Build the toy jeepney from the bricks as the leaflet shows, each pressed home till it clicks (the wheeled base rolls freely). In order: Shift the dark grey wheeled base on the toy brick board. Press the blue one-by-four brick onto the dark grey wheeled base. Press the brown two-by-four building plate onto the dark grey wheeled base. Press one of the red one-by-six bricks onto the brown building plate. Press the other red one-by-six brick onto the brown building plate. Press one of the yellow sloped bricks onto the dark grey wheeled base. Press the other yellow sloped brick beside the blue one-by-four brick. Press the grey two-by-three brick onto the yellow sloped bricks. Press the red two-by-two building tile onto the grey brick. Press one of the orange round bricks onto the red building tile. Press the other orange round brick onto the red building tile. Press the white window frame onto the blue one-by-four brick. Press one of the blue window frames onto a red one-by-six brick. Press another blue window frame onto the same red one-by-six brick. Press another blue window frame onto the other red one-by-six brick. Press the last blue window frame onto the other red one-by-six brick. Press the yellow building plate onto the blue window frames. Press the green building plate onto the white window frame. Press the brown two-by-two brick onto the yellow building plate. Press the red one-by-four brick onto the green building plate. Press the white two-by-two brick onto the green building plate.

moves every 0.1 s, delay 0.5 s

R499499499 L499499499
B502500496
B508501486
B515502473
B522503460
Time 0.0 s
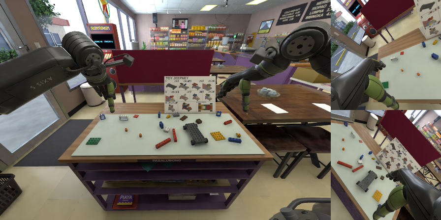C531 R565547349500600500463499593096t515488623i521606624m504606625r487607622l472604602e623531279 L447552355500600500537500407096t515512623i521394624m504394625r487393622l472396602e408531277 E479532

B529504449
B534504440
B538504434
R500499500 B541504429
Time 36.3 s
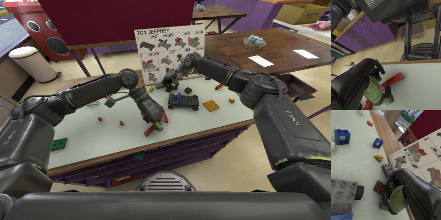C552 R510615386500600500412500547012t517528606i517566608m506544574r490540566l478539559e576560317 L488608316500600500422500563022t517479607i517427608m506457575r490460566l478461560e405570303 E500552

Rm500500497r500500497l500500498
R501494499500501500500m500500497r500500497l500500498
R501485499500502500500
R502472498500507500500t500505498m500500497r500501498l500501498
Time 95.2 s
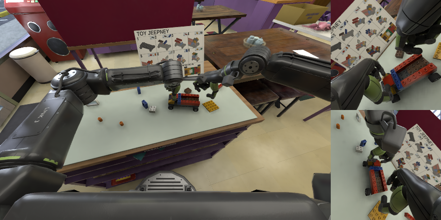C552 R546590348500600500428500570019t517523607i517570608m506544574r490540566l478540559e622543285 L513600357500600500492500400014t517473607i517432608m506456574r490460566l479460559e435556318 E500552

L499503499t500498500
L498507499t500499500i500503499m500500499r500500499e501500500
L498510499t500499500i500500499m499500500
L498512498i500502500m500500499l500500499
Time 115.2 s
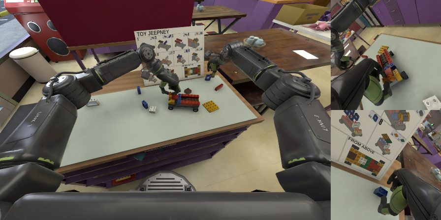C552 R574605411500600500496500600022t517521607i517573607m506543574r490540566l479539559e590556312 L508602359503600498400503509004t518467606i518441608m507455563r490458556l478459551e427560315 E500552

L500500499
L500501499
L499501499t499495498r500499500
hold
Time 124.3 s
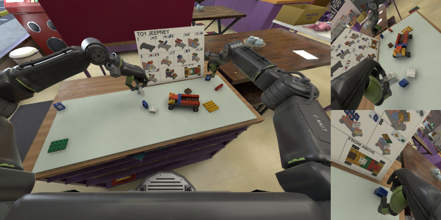C552 R574605411500600500496500600022t517521607i517573607m506543574r490540566l479539559e590557312 L475588355502600500415502448003t517466606i518441608m507456563r490458556l478458551e394550297 E500552

L538510499500514499500e541504510
L523516499500509499500e525507504
L508516499501504499500
L500512499
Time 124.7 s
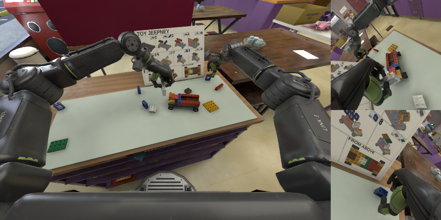C552 R574605411500600500496500600022t517521607i517573607m506543574r490540566l479539559e590556312 L503587356503600500401503486003t517466606i518441608m507456563r490458556l478458551e417551312 E500552

L498506499
L499500499500500500500
Lt501495498i502507496r500499500
hold
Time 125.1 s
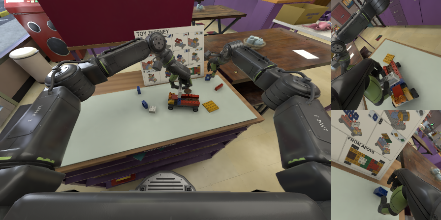C552 R573606411500600500496500600022t517521607i517573607m506543574r490540566l479539559e590557312 L520592356503600499400503508003t517466606i518441608m507456563r490458556l478458551e435555317 E500552

hold
hold
L497499499
hold
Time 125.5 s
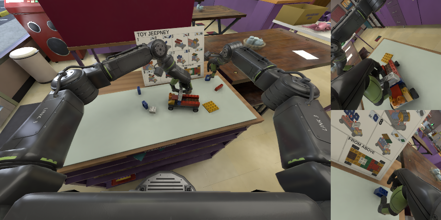C552 R573606411500600500496500600022t517521607i517573607m506543574r490540566l479539559e590557312 L521595356503600500400503509003t517466606i518441608m507456563r490458556l478458551e435556317 E500552

hold
hold
L499501499502497499500
L498502500503494498500
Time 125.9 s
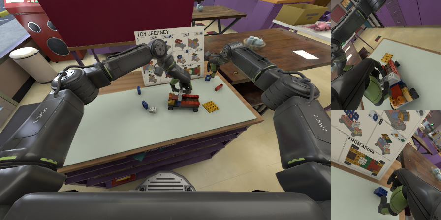C552 R574606411500600500496500600022t517521607i517573607m506543574r490540566l479539559e590557312 L520595356503600500400503509003t518467606i519441608m507456563r490457556l478458551e435556317 E500552

L497504500
L498505499
L500505499
L500503499
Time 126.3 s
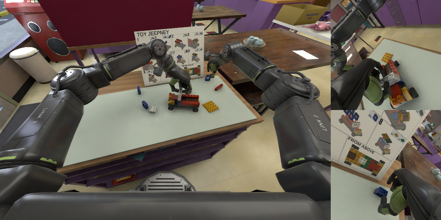C552 R574606411500600500496500600022t517521607i517573607m506543574r490540566l479539559e590557312 L520595356503600500400503508003t518467606i519441608m507456563r490457556l478458551e434556317 E500552

L499502499500499500500
hold
L498501499
hold
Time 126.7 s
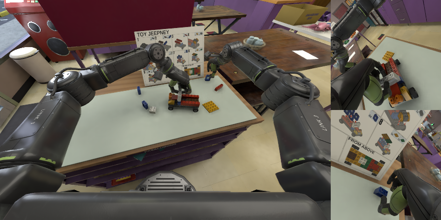C552 R574606411500600500496500600022t517521607i517573607m506543574r490540566l479539559e590557312 L520597356505600503400505503003t518467606i519441608m507456563r490457556l478458551e432557317 E500552

hold
hold
L499497499
L499495499
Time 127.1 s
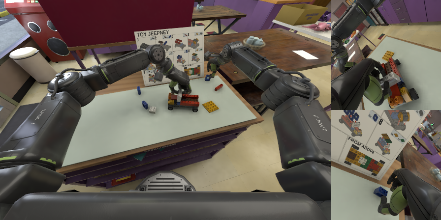C552 R574606411500600500496500600022t517521607i517573607m506543574r490540566l479539559e590557312 L520598356505600503400505503003t518466605i519441608m507456563r490457556l478458551e432558317 E500552

L499495499
hold
hold
hold
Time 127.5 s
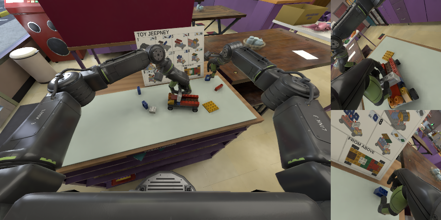C552 R574606411500600500496500600022t517521607i517573607m506543574r490540566l479539559e590557312 L520598356505600503400505503003t518466605i519441608m507456563r490457556l478458551e432557317 E500552

L501500499500500499500
L502501498
L501501498501500499500
L499501499
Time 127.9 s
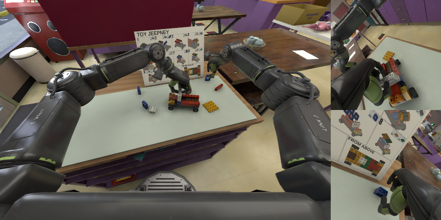C552 R574606411500600500496500600022t517521607i517573607m506543574r490540566l479539559e590557312 L520596356505600502400505503003t518467606i519441608m507456563r490457556l478458551e432557317 E500552

L498502499
L499502499
hold
hold
hold
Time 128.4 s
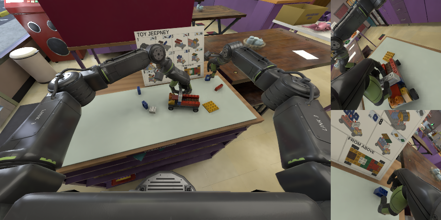C552 R574606411500600500496500600022t517521607i517573607m506543574r490540566l479539559e590557312 L520597356506600503400506503003t518467606i519441608m507456563r490457556l478458551e432558316 E500552

hold
Lt502496499i500507497
L499500499
hold
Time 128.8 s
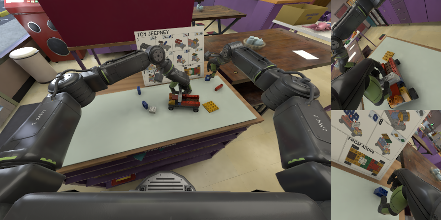C552 R574606411500600500496500600022t517521607i517573607m506543574r490540566l479539559e590557312 L520598356506600503400506503003t518467606i519441608m507456563r490457556l478458551e432558316 E500552

hold
L499502499500500501500t501493497i501507496
L499504498500500502500t501489495i502511494l500500501
L499505498500500503500t501488494
L499506499t502487494i502511495
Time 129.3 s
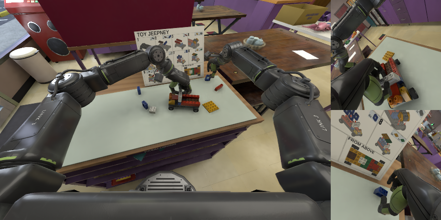C552 R574606411500600500496500600022t517521607i517573607m506543574r490540566l479539559e590557312 L520598356506600503400506503003t518467606i518442607m507456563r490457556l478458551e432558316 E500552

L499507499500500502500l501500500
L498508498
hold
hold
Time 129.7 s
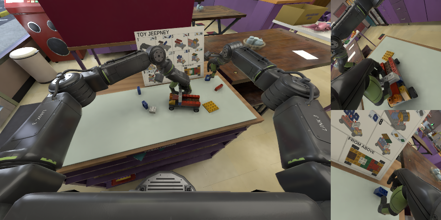C552 R574606411500600500496500600022t517521607i517573607m506543574r490540566l479539559e590557312 L520598356505600503400505503003t518467606i519442606m507456563r490457556l478458551e432558317 E500552

L498506499
hold
hold
Lt502489496
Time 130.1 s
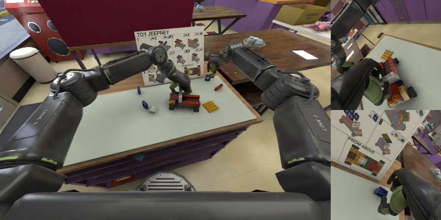C552 R574606411500600500496500600022t517521607i517573607m506543574r490540566l479539559e590557313 L521599356503600503400503503002t518466605i519442606m507456563r490457556l478458551e433558317 E500552

L498503498t501495498i501506498
L499502499t500501500i500501500
L499501499t500503501i500498500
L499498499t500504501i500497500
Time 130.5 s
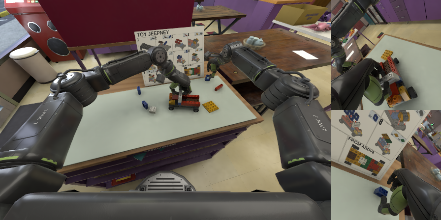C552 R574606411500600500496500600022t517521607i517573607m506543574r490540566l479539559e590557313 L521600356503600503400503503002t518466605i519442606m507456563r490457556l478458551e433558317 E500552

L498487499t500503500
L499476499500501500500
L500480499499504501500i499499500m500501503r500501502l500501502
L500490499497506502500i499498500m500500506r500503504l501502503
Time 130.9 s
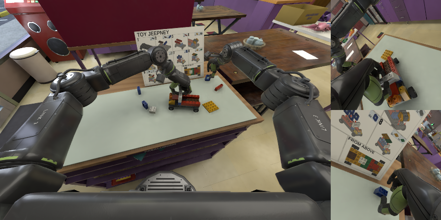C552 R574606411500600500496500600022t517521607i517573607m506543574r490540566l479539559e590557312 L521599356502600503400502503003t518466605i518441607m507456563r490457556l478458551e433558317 E500552

Lt500500501i500498501m500500506r500502506l501502505
Li500499501m500500506r500500504l500501504
L499499498m500500505r500500503
Lm500500504r500500502l500500502
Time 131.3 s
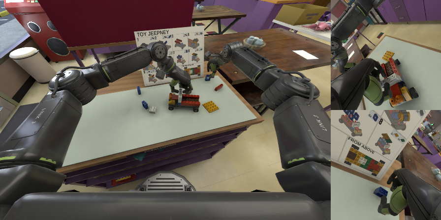C552 R574606411500600500496500600022t517521607i517573607m506543574r490540566l479539559e590557312 L520593356502600503400502504008t518470605i518438607m507456563r490457556l478458551e435555317 E500552

Lt500495500i500505500m500500503r500501504l501501503
L499500500
L499501500i501505500r500500502
Lt500498500i501505500
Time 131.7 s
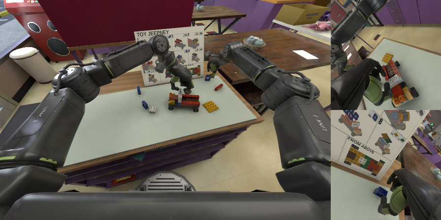C552 R574606411500600500496500600022t517521607i517573607m506543574r490540566l479539559e590557312 L520592356500600500400500509009t518470606i518436608m507456571r490459562l478460556e436554317 E500552

L499500499i501505500
Lt500498500i500505500e500497500
L499500499t500497500i500505500
L499502499t500497500
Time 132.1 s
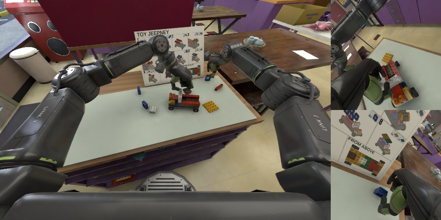C552 R573606411500600500496500600022t517521607i517573607m506543574r490540566l479539559e590557312 L520592356500600500400500509004t518467606i518440608m507456574r490460566l479461559e437554317 E500552

L499505499t500497500
L498508498t500496500
L498508498t500496500
L498509498t500498500
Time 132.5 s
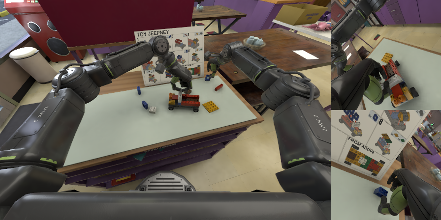C552 R573605411500600500496500600022t517521607i517573607m506543574r490540566l479539559e590557312 L520593356500600500400500509000t518464607i519446608m507456574r490460566l479461559e436553317 E500552

L497511498t501497498i501504498m500500499r500500499l500499499
Lt501492495i502509495m500500497r500500497l500500498
Lt501489494i502511494l501500497
L499505498m500500497r500500497l501499497
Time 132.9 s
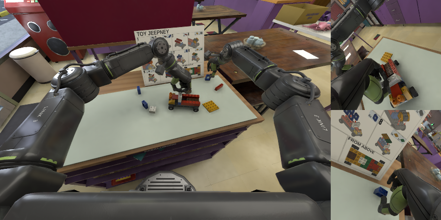C552 R574605411500600500496500600022t517521607i517573607m506543574r490540566l479539559e590556312 L520595356501600500400501508000t518461607i519449607m507456574r490460566l479461559e436555317 E500552

L499501499t501489495m500500497r500500497l501499497
L499500499m500500497r500500497
Lm500500497r500500497l500500498
L499501498m500500497r500500497l500500498
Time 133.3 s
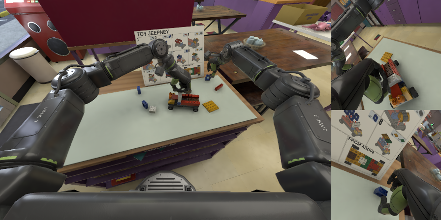C552 R574605411500600500496500600022t517521607i517573607m506543574r490540566l479539559e590557313 L520595356501600500400501508000t518460605i520449605m507456573r490460564l479461558e436555318 E500552

Li502511494m500500497l500500498
Lm500500497r500500498
L499499499t501491495i501508495m500500499r500500499
L499495499t500496497i500501498m500501503r500500503l500500503
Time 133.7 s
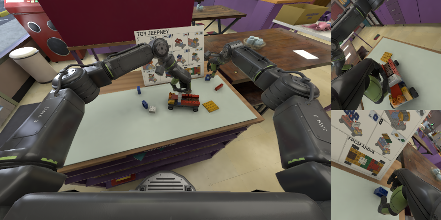C552 R573605411500600500496500600022t517521607i517573607m506543574r490540566l479539559e590557312 L520595356500600500400500509000t518460605i520450606m507456569r490460561l479460555e436555318 E500552

L499492499t500501500i499495501m499501507r500501504l500501503
L499490499t500503501i499494501m499501507r500500507l500501506
L499493499i499495501m500499505r500499504
Lm500500502r500499503l500499503
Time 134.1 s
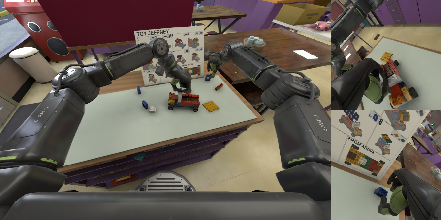C552 R574605411500600500496500600022t517521607i517573607m506543574r490540566l479539559e590556312 L520595356500600500400500508000t518460606i520450607m507456566r490460558l479460553e436555317 E500552

Lm500499502r500500502l500500501
hold
Lt500497500i500502500
Lt500495500i501505500
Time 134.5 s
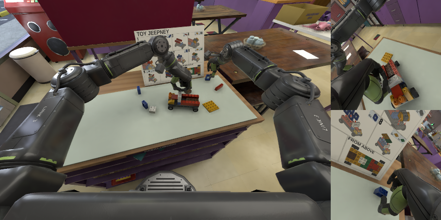C552 R573605411500600500496500600022t517521607i517573607m506543574r490540566l479539559e590556312 L520592356500600500400500509000t518461606i519445608m506457572r490461564l479461557e436553317 E500552

L498500499
L497503499t500500499i500501500
L498506499t500496498i500504498m500500499r500499499
L498509499m500500497r500500497l501499497
L498510499t501492496i501508496
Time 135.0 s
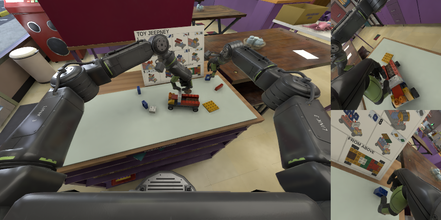C552 R574605411500600500496500600022t517521607i517573607m506543574r490540566l479539559e590556312 L520592356500600500400500509000t518462607i518443608m506456574r490460566l478461559e436553317 E500552

L497510498i501506497m500500497r500500497
L497513498i501506497m500500497r500500497l501500498
L497514498t502489494i502510495m500500497l500500498
L497513498m500500497r500500497l500500498
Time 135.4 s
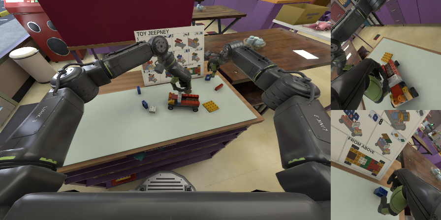C552 R574605411500600500496500600022t517521607i517573607m506543574r490540566l479539559e590556312 L520594356500600500400500509000t518459606i519447608m506456574r490460566l478461559e436554317 E500552

L498508498m500500497r499500497l500500498
L499503499m500500497l500499498e501496500
L500501499500501501500m500500497r500499497l500499498e503496501
L499501499t502488494m500500497r500499498l500499498
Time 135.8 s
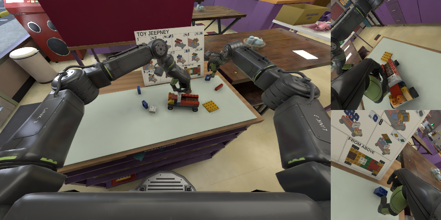C552 R574605411500600500496500600022t517521607i517573607m506543574r490540566l479539559e590557313 L520595357501600501400501508000t517458604i519447605m506456570r491460562l479460556e435556318 E500552

hold
Li502510494m500499498r500499499l500499499
hold
L499499499t502491494i502508495m500500501r500499501l500500501
